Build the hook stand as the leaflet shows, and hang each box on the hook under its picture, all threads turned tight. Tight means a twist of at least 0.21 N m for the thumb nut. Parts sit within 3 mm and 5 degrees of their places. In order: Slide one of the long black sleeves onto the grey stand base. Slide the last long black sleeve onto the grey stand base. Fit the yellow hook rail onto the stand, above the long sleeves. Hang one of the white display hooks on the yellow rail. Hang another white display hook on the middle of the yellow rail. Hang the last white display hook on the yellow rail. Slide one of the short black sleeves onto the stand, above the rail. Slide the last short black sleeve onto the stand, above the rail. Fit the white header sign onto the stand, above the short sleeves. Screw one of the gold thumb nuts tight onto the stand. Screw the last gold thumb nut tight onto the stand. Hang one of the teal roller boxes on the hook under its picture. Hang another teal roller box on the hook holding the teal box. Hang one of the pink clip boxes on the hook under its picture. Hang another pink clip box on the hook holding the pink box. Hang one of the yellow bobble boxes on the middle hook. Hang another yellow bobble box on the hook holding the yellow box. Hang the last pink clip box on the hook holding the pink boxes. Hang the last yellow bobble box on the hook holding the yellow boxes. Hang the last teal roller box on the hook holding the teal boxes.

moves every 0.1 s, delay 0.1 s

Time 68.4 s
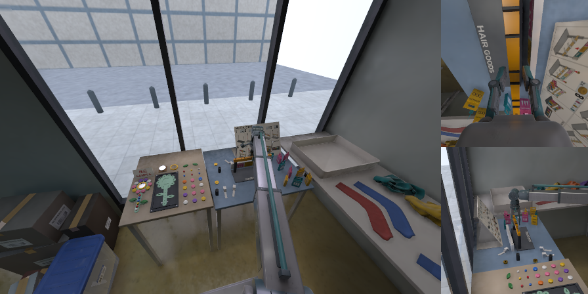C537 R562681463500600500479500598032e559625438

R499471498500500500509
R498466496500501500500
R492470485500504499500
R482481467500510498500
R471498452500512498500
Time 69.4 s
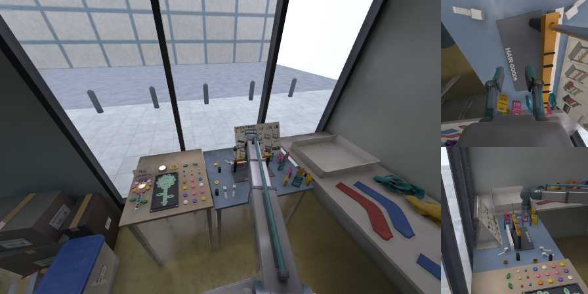C537 R546677440503600500495500600041e544621415

R457547452500510502500
R460544456500512503500
R467537464500511502500
R476527474500509502500
R485517484
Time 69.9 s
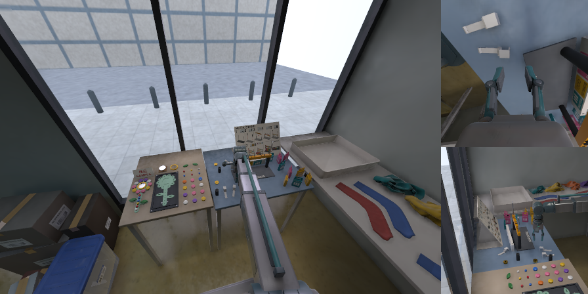C537 R529696421501600500509500600041e530637397

R493508491500503501500
hold
R499501499
hold
hold
hold
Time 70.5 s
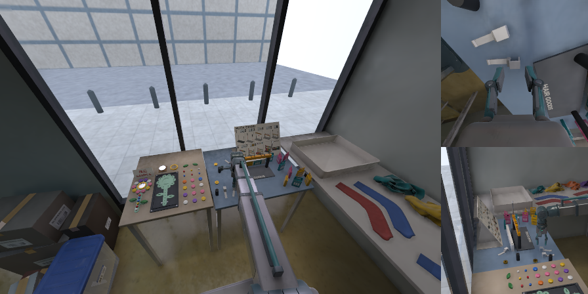C537 R525700417500600500514500599041e527641392

hold
R501509500
R501518500
R501524500
R501523500
R500516500
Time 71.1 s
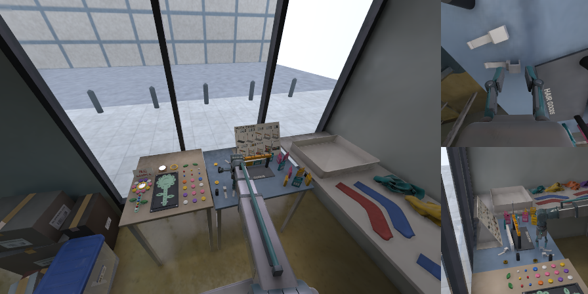C537 R525705417500600500514500599041e527645392

R500509500
hold
R500501500500500500460
hold
hold
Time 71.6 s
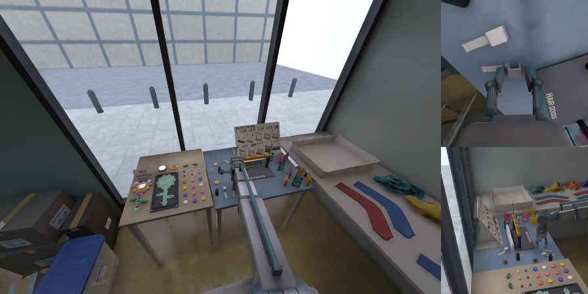C537 R525709417500600500514500599041e527648393

hold
hold
hold
hold
hold
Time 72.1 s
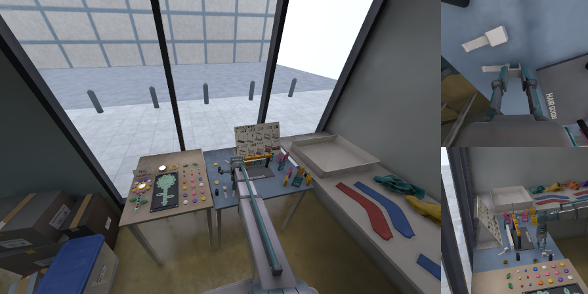C537 R525709417500600500514500599024e527648393

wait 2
R501489501
R502477502
R506459507500498499500
R512446513500496499500
R519437523500495499500
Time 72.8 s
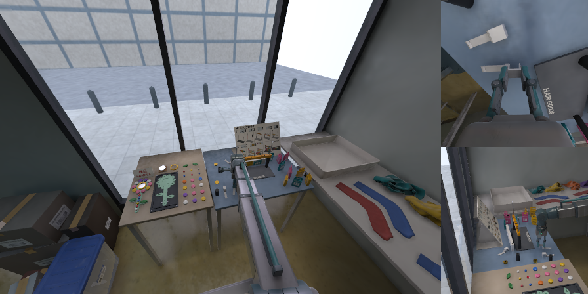C537 R526703418500600500514500599024e528643393

R524435531500494499500
R527440538500493499500
R528447543500492499500
R527458551500489499500
R523469558500487500500
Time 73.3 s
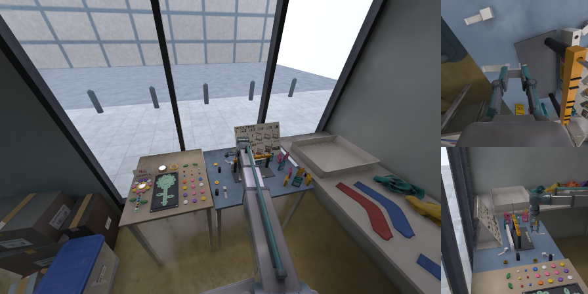C537 R535678430501600500505500600024e535622405

R518483562499485501500
R513492561500484501500
R508499549500486501500
R505502535500489501500
R502502519
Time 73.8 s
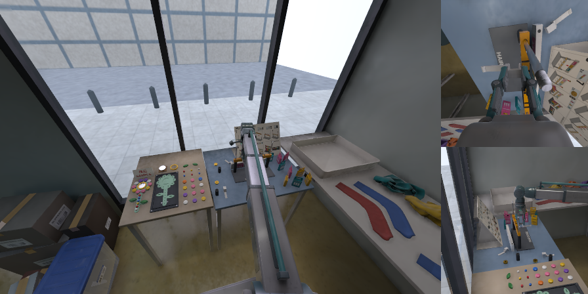C537 R542670454500600500485500599024e541615429

hold
hold
hold
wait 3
R499503500
R499506500
